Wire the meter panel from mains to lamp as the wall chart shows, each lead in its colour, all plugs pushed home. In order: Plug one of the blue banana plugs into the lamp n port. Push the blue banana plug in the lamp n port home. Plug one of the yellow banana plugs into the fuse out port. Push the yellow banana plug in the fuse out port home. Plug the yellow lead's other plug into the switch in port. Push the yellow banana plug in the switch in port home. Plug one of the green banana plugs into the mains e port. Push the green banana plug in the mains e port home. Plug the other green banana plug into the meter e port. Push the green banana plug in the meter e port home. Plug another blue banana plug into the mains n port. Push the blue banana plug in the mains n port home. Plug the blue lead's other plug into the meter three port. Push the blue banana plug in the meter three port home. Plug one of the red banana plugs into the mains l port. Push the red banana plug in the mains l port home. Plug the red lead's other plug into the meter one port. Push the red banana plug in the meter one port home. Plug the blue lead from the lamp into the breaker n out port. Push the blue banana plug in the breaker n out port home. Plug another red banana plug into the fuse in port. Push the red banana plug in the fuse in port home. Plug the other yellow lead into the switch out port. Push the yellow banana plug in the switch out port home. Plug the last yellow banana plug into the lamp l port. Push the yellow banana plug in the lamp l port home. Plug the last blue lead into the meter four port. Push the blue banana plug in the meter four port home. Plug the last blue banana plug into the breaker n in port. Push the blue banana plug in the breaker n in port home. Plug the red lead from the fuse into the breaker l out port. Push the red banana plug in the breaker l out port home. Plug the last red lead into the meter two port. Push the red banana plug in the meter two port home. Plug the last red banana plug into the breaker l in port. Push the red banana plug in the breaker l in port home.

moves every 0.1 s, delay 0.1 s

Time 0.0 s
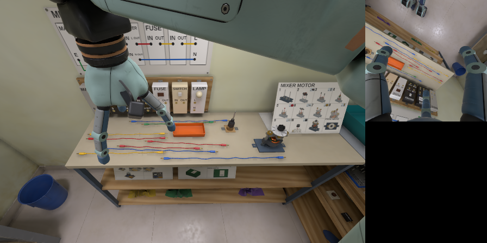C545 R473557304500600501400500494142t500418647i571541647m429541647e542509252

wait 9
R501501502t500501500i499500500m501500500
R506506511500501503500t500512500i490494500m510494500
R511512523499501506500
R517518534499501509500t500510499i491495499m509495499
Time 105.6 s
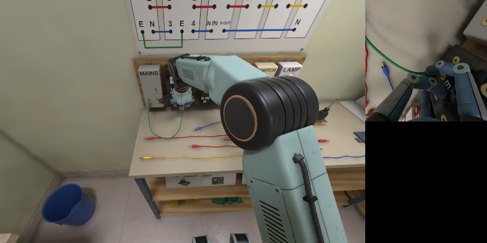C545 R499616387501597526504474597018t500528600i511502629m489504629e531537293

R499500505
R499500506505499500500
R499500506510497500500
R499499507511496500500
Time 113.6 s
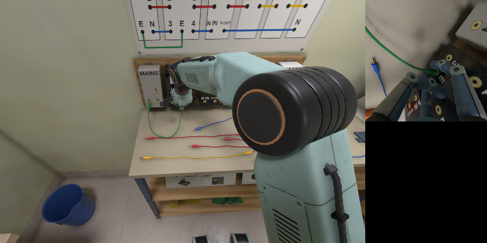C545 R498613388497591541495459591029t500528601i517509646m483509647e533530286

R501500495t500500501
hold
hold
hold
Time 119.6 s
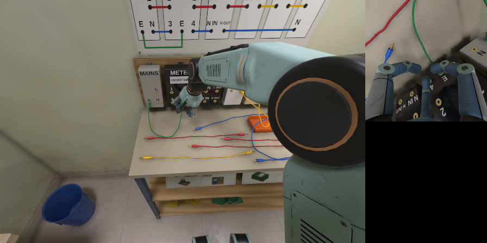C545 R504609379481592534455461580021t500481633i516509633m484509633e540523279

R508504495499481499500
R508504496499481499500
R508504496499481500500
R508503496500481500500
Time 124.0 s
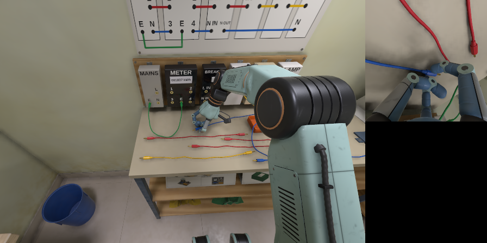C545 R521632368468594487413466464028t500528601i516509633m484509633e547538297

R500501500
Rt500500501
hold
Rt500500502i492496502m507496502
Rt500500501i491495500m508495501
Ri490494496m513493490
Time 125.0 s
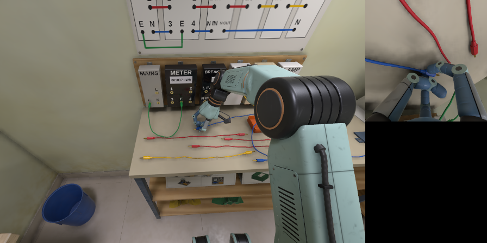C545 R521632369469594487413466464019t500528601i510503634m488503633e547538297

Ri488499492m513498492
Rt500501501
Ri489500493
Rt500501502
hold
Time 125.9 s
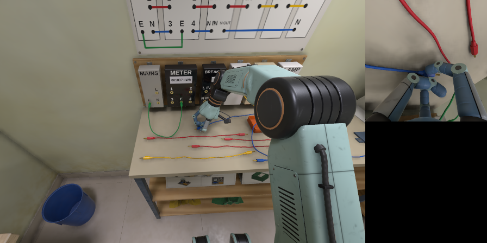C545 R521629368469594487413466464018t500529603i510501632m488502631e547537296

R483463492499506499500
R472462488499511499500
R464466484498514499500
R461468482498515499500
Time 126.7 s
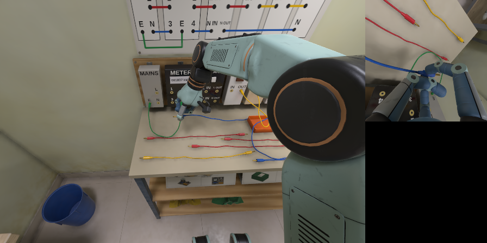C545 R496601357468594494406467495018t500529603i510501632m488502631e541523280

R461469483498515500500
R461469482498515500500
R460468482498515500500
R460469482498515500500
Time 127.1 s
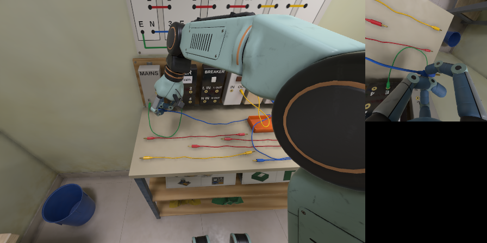C545 R478587350468595500407468518018t500529603i510501632m488502631e537519272

R460469482498515500500
R460469482497515500500
R460469483497515501500
R460470484498515501500
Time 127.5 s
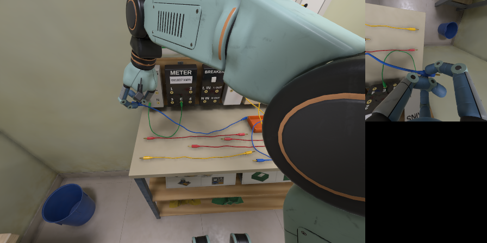C545 R458571341469595505415470543018t500529603i510501632m488502631e530519270

R461472484498516501500
R468481489498517501500
R479494498498518501500
R495512510498518501500
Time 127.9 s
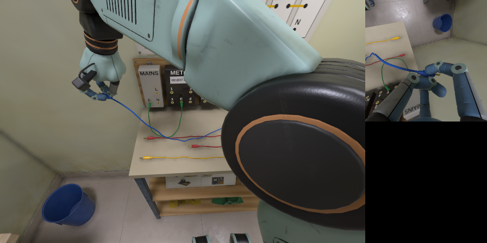C545 R443561336470595510429471564018t500529603i510501632m488502631e522522270

R508527520498517501500
R517535525498516502500
R521539527499516502500
R522540527499515501500
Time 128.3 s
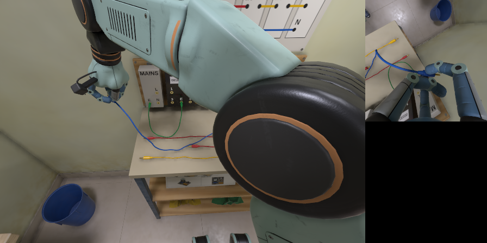C545 R446571343471595514446472579018t500529603i510501632m488502631e523523272

R522540527499515501500
R522541527499515501500
R522540527499515501500
R522539527499515501500
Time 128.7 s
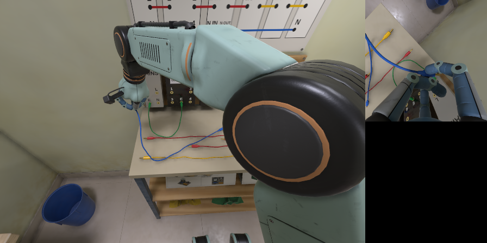C545 R457592357473595519469473591018t500529603i510501632m488502631e526525277

R521540527500515501500
R521540527500515501500
R520537528500514501500
R515528532500511501500
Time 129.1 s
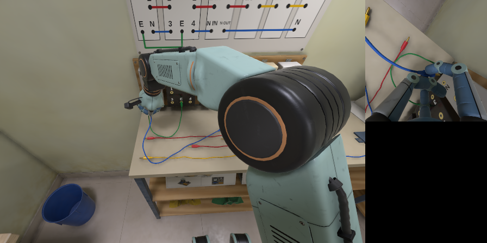C545 R465607368476594523489474596018t500529603i510501632m488502631e526529282

R508518533500507501500
R503508527
R500502518501501500500
R499499508
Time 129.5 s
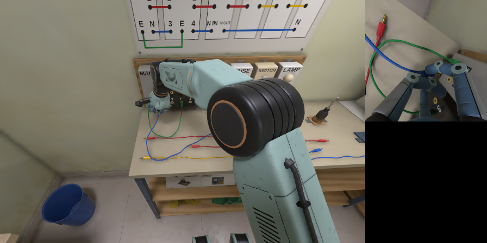C545 R470616381477594524500475597018t500529603i510501632m488502631e525537291

hold
hold
R500500500
hold
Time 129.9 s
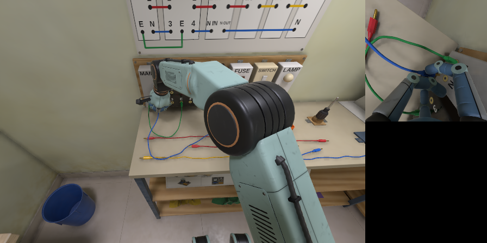C545 R470616383478594525500474597018t500529603i510501632m488502631e524539292

hold
hold
hold
R499498502500505500500
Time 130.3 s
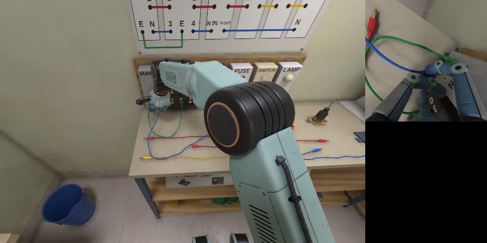C545 R470616383477594525500474597018t500529603i510501632m488502631e524539292

R499496504500509500500
R499497504
R500499504500502500500
R500500504
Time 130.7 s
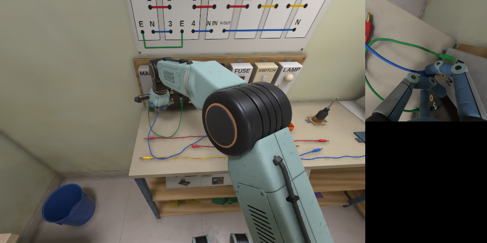C545 R470615385480594527508474596018t500529603i510501632m488502631e523540293

R500500504
R500500503
R500500503
R499500504
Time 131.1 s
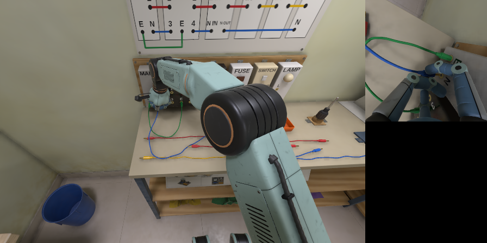C545 R470615386480594527509474596018t500529603i510501632m488502631e523541294

R499500505501500500500
R500501504507501500500
R500500503512501500500
R500499503515502500500
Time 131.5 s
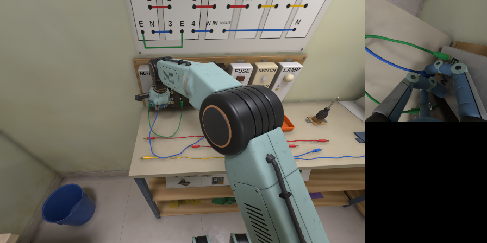C545 R469615388480593531509470595018t500529603i510500631m488502631e523541293

R499500504515502500500
R499500504513501500500
R500499505511501500500
R500499506510501500500
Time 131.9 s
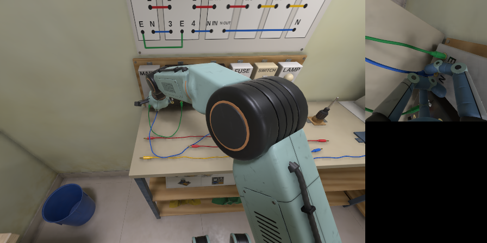C545 R469615390481584550511451587018t500529603i511499631m488499631e524535288

R500499504509501500500
R500499501506501500500
R500500498
hold
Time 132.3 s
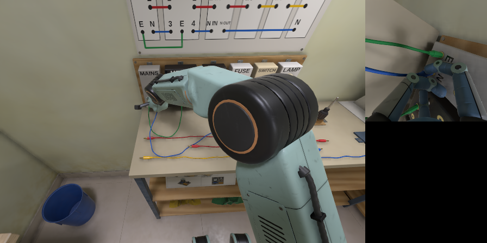C545 R469614391481577560512441580018t500529603i511499630m488499630e524533286

hold
R501499499
hold
hold
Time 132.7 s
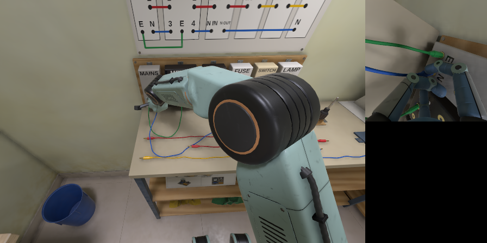C545 R469614391482577561512441580018t500529603i511500631m488500631e525532285

hold
hold
Rt500499498i512507505m489507504
Rt500499499i512512509m488512509
Ri511515508m488514508
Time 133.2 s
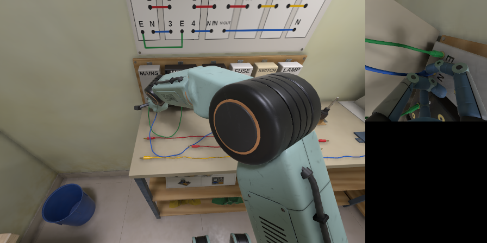C545 R469614391482577561512440579027t500528601i517505636m482506635e525532285

Rt500500501i501505505m500505505
Ri494498502m507497502
Ri493495502m507495502
Ri493495501m505496502
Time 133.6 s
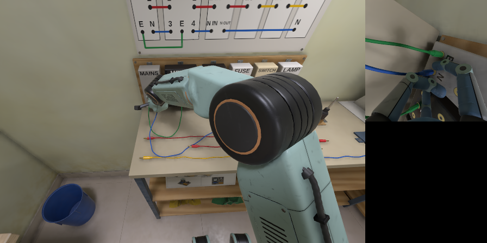C545 R469614390482577561512440579028t500528602i517509641m483509641e525532285

Ri496498502m502499503
Ri500500503m501500503
Ri502502504m499501503
Ri503502503m499501503
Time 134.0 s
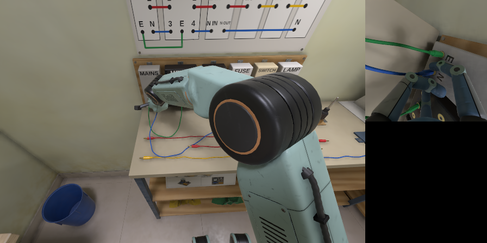C545 R469614390482577561512440579027t500528602i516509645m484509645e525532285

hold
R500500499499500500500
R501499495494498499500i501501501
R502497489488495499500
R502496486485494500500
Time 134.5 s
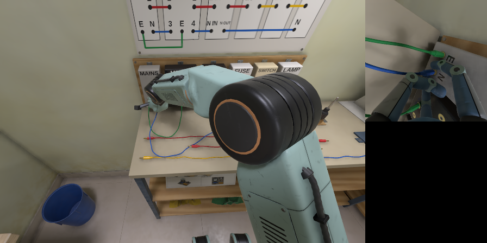C545 R469614389482580558511443582028t500528602i517509646m483510647e525532286

R502496487485494500500
R500497492490496500500i499500500
hold
hold
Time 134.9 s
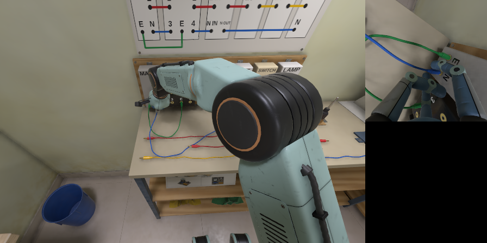C545 R470613384478589540504460592029t500528602i517510647m484510647e526533287

hold
Ri487492495m514492494
Ri484490491m516491491
Ri484491490m516491490
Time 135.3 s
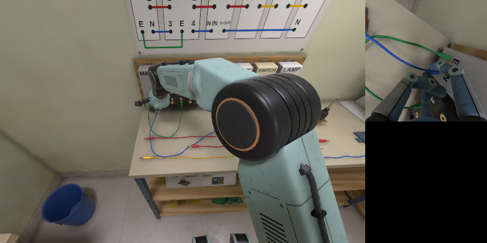C545 R470613384478589539504461592019t500528602i511506645m490506644e526533287

Ri484492489m515492489
Ri484493489m516493489
Ri484495489m516495489
Rt500500499
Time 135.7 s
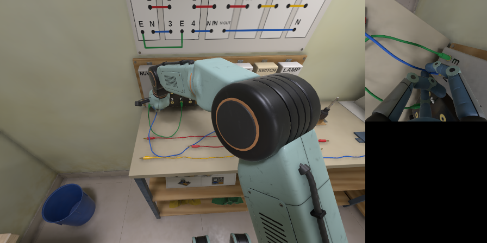C545 R470613384478589539504460592014t500528602i509501642m491501642e526533287

Rt500500498
Ri484497491m516497491
hold
hold
R501500503
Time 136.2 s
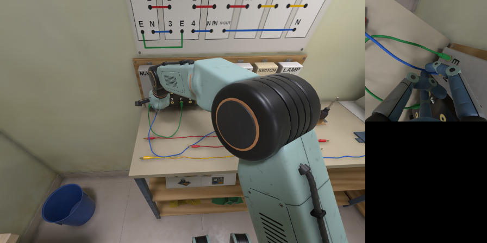C545 R470613384478589539504461592014t500528600i509501642m492501642e526533287

R501500507
R500500512
R499500515
R499500516
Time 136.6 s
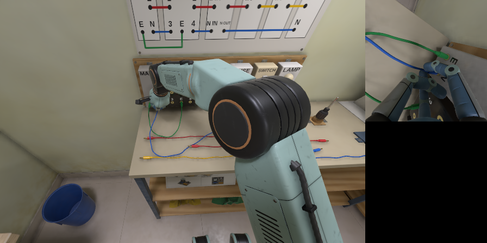C545 R470613388478590539504461592016t500528600i509495640m492495639e525536290

R500500515
R500500511
R500501508
hold
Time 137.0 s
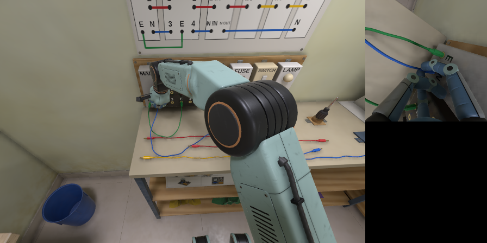C545 R470613391478590539504461592019t500528600i509492639m491492638e524538292

hold
R500501500t500500501
R500501495i484507495
R500501496t500500502i484506494
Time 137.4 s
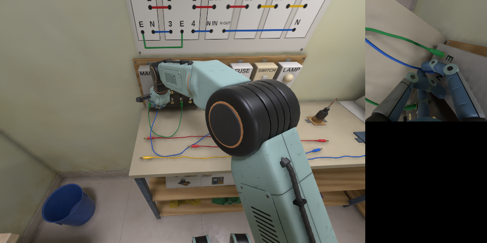C545 R470613389478589539504461592017t500528601i509494640m492494639e524538291

hold
hold
Rt500500498i505504502m495504502
Ri508504499m492504499
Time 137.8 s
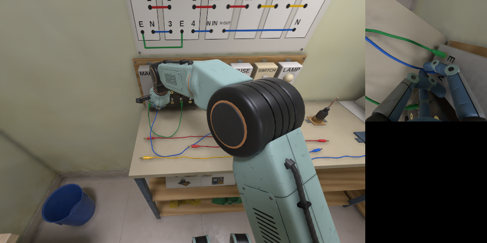C545 R470613389478589539504461592015t500528602i509497641m492497640e525536290

Ri508504499m492504499
R500500501i508505499m492505499
Ri508507504m492507504
Rt500500501i502507505m498506505
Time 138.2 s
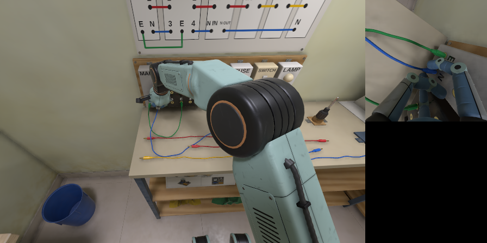C545 R470613389478589539504461592028t500528600i519503641m481503640e525536290

Rt500500502i497505504m503504504
Ri496503503m503503503
Rm502502502
hold
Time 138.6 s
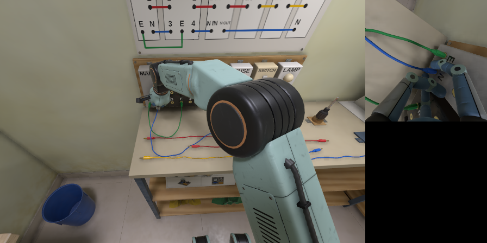C545 R470613389478589539504461592029t500528602i518509646m483509646e525536290

hold
R500494493t500477521i499501486m501501487
R502488485t500457529
R511486480500503499500
R521489479500508498500t500477510i502501497m498501497
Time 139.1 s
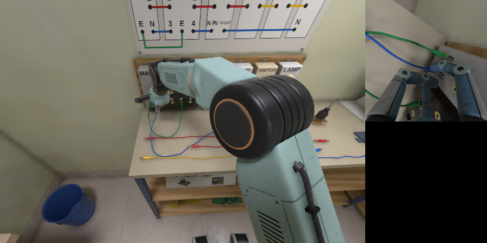C545 R470610385478589539504460592011t500507622i515509636m485509636e526533287

R531496484499513497500t500489504
R538503489498516496500
R541506492498517496500t500496502
R541506493498518496500t500499500
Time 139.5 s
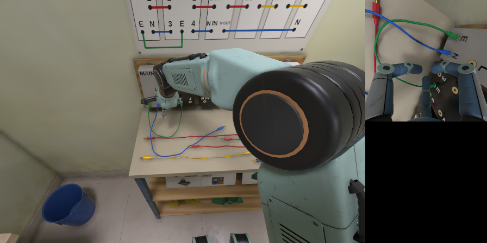C545 R483608378488590542519461590021t500482633i516510633m484510633e531525280

R541506493497518497500
R541507493497517497500
R541506492497517496500
R541506492497518496500
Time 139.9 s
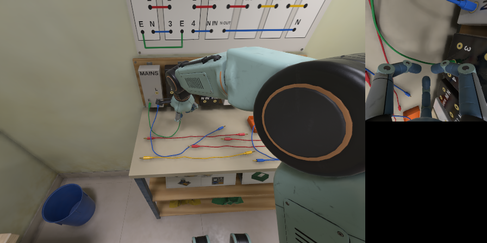C545 R504611374505592539543463582022t500481633i517510633m484510633e537522277

R541506492497518497500
R542506493497518497500
R542506493497518497500
R540507493496517497500
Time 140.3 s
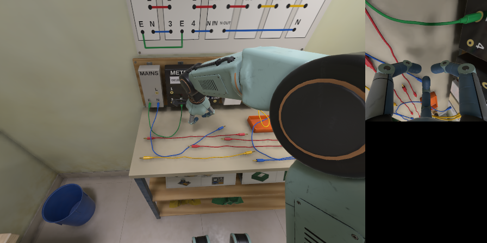C545 R523614371518593532562464569022t500481633i517510633m484510633e540521276

R541506493496517498500
R539506493497517498500
R532505494497514498500
R521503496498509499500
